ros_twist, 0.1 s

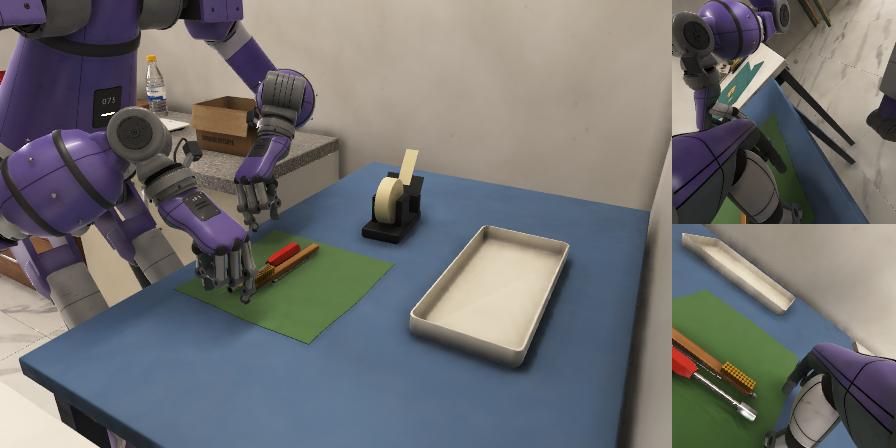R 402 -109 32, 0 0 -100, 100 3 0, 30, tips 15 16 124, 16 79 126, 7 43 72, -10 40 64. L 303 87 38, 19 1 -98, -5 100 0, 25, tips 15 -19 124, 15 -74 125, 6 -44 74, -10 -40 66. Base. Camera 848 -525 396, -49 76 -42, 84 54 0

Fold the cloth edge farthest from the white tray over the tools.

right_twist: {linear: {x: -0.004, y: 0.013, z: 0.110}, angular: {x: -0.11, y: -0.08, z: 0.74}}
right_gripper: {position: 0.021}
right_thumb: {thumb_x: -0.006, thumb_y: -0.019, thumb_z: 0.004}
right_index: {index_x: 0.000, index_y: 0.000, index_z: 0.000}
right_middle: {middle_x: 0.000, middle_y: 0.000, middle_z: 0.019}
right_ring: {ring_x: 0.000, ring_y: 0.000, ring_z: 0.012}
left_twist: {linear: {x: -0.002, y: -0.003, z: -0.003}, angular: {x: 0.02, y: -0.02, z: 0.00}}
left_gripper: {position: 0.024}
left_thumb: {thumb_x: 0.000, thumb_y: 0.000, thumb_z: 0.000}
left_index: {index_x: 0.000, index_y: 0.000, index_z: 0.000}
left_middle: {middle_x: 0.000, middle_y: 0.000, middle_z: 0.000}
left_ring: {ring_x: 0.000, ring_y: 0.000, ring_z: 0.000}
cmd_vel: {linear: {x: 0.000, y: 0.000}, angular: {z: 0.00}}
